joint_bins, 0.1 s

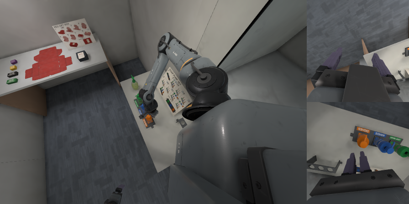R joints 59 65 -113 123 -49 -37 -104, 227 -296 267, 0 0 -100, 87 -50 0, 16. L joints -20 2 -3 122 3 -103 1, 315 235 314, 0 0 -100, 0 -100 0, 94. Torso joints 761. Base. Head -80 66. Camera 170 -59 1071, 7 -40 -91, -98 -18 0

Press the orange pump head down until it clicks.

128 131 128 134 125 125 131 133 128 128 128 128 128 128 128 255 128 128 128 128 128 128
